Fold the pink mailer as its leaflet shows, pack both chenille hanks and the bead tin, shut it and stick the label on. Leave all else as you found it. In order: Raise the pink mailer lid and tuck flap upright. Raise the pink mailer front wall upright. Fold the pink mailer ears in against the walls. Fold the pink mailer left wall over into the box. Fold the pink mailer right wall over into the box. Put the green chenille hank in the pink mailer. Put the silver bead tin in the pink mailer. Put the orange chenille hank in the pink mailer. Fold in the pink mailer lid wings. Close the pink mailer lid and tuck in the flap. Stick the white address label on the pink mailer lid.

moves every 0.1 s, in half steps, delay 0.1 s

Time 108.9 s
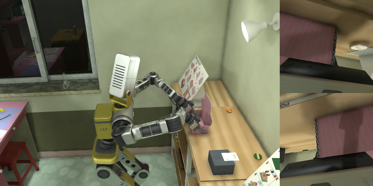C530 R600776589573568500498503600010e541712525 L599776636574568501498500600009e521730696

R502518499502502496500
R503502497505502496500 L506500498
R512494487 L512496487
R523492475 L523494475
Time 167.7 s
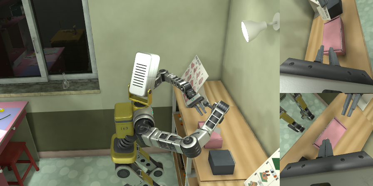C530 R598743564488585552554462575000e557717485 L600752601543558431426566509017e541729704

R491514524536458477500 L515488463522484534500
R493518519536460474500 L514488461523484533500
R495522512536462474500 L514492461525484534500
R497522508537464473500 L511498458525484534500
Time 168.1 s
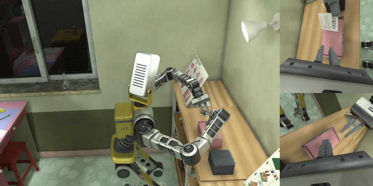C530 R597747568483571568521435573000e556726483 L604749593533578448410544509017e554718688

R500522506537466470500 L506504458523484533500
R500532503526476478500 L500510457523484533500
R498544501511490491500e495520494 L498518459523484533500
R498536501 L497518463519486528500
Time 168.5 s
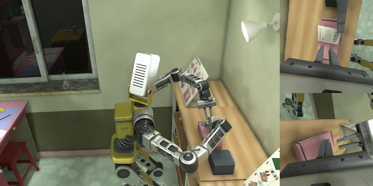C530 R596753569479558579495419559000e555735480 L605751583516593466402518503017e562711668

R500516500 L496514474514488522500
R500504500 L498508486508494512500
L500504494503498503500
L500500500
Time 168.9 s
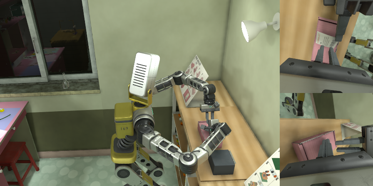C530 R596757569479558579495419559000e554737479 L604753578505597476400505497017e565710654

L500498500500500500500
hold
L500500500
L500502500
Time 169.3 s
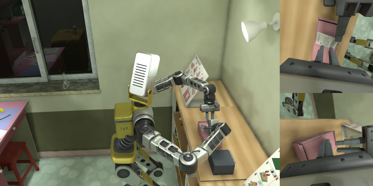C530 R596757569479558579495419559000e554737479 L604753578505597476400504497017e565710653

R500508494500496503500 L502514493
R501520489500490506500 L501532483
R502526490500492506500 L502546485
R502526496 L503548492
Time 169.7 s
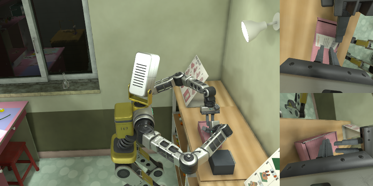C530 R596759568474558578495419559000e555738480 L604758576505597476400504497017e566711652

R502518499 L502542499
L500536500
R500500500 L501524502
L501512502
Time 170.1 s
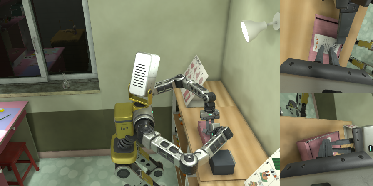C530 R597762568474558577495419559000e555739480 L605766576505597475400505497017e567716652

hold
R499500498500500500512
hold
hold
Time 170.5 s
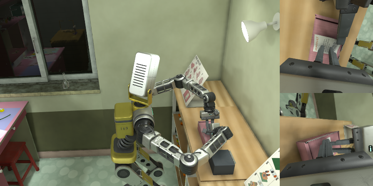C530 R596762568474558577495419559000e555739480 L605766576505597475400505497017e567716652

hold
hold
hold
L503512503
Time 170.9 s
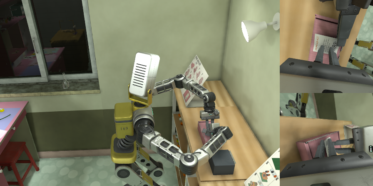C530 R596762568474558577494419559012e555739480 L605766575505597475400505497017e567716652

hold
R502498499
hold
hold
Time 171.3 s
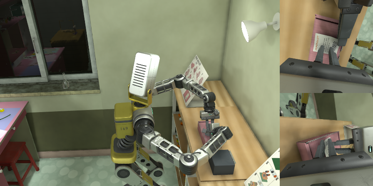C530 R596762568474558577494419559012e555739480 L605766575505597475400505497017e567716652

hold
hold
hold
R504502502
hold
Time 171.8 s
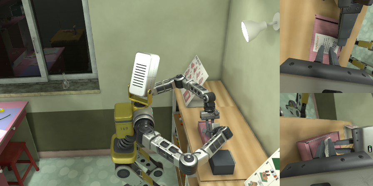C530 R596762568474558577495419559012e555739480 L605766575505597475400505497017e567716652

hold
hold
R507498481
R514494461
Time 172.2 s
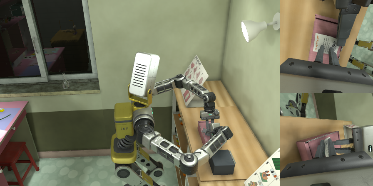C530 R597762568474558577494419559012e555739480 L605766575505597475400505497017e567716652

R522484441
R524476431
R519468446
R512464465500500500534 L503510503503500500500
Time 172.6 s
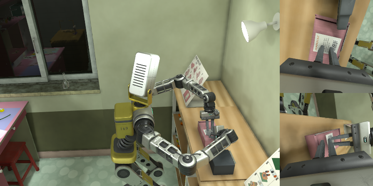C530 R600759556474558577495419559012e553738478 L605766575505597475400505497017e567716652

R513452470 L501496502508500501500
R514440464498498501540 L500484500517500501515
R511446467498498501524 L499484498521500500500
R507460475500500500500e503476503 L500494503523498499516
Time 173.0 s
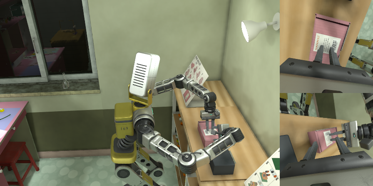C530 R603749548474558577495419559064e553735479 L605764576505598481400504497032e567714649

R505480488 L501502507524498500500
L501506507521500500500
L501518504514500501500
L501526502
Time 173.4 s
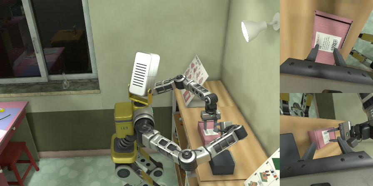C530 R604743545474558577494419559070e554732479 L605764577505600498400505498048e566711640

L500522500
L500510500
L500496500
L499482496500500500468
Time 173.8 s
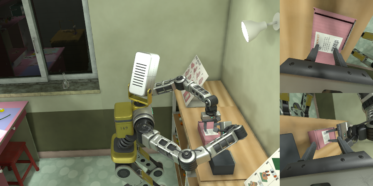C530 R604743545474558577494419559070e554732479 L605766577505600500400505497048e567712639

L500482482
L499498469
L500518476
L502528493
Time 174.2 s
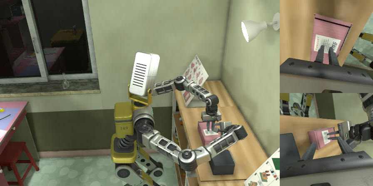C530 R604743545474558577495419559070e554732479 L605764573505600500400505497016e566712635

L503520500
L501510502
L501496502
L500482497500500500532
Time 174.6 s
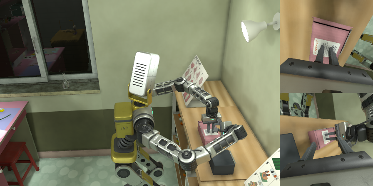C530 R604743545474558577494419559070e554732479 L605766572505600500400505497016e566713634

L500482482
L501496470
L501518477
L498530489
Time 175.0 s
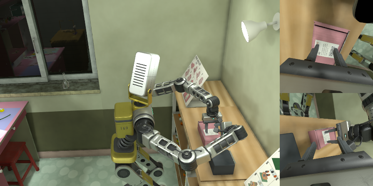C530 R604743544474558577495419559069e553732479 L605764569505600499400505497048e566712631

R498496510 L497526497
L497514500
L496498501
L496480501
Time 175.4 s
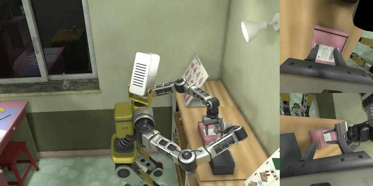C530 R604744544474558577496420560068e553732479 L606766568506600495400505497048e566714632

L493464504
L491456511
L489456545
L485460577504500502504
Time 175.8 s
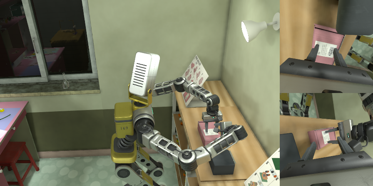C530 R604743545474558577495419559070e554732479 L605760569505600498400505497048e565710631

L478468594e491470593
L477472595500500500506
L477474595
L477474595501500502506
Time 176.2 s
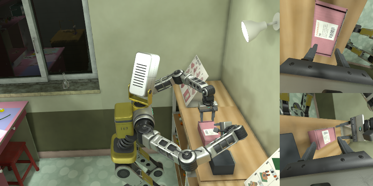C530 R604743545474558577495419559070e554732479 L601752587505600500400505497058e563704650

L478476594501500502500
L478476594501500502506
L477474595
L477476592
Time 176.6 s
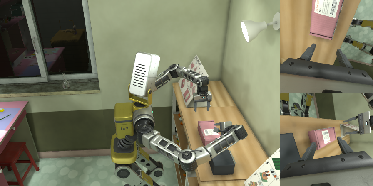C530 R604743545474558577495419559070e554732479 L596747607505600500400505497070e558702669

L482480574e464496559
L488486553
L494492527
L498498507500500500500
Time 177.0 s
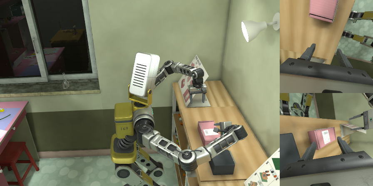C530 R604743545474558577495419559070e554732479 L592742623505600500400505497070e551702682

L500500500
hold
hold
hold
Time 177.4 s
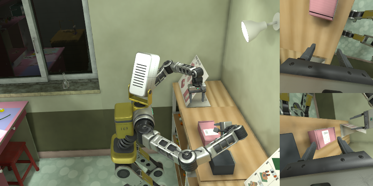C530 R604743545474558577495419559070e554732479 L592742624505600500400505497070e550702683

hold
R499500498
hold
hold
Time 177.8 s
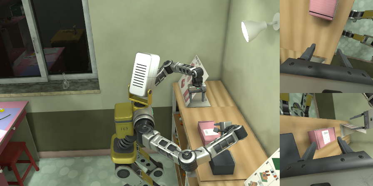C530 R604743545474558577495419559070e554732479 L592742624505600500400505497070e550702683

hold
hold
hold
hold
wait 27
done
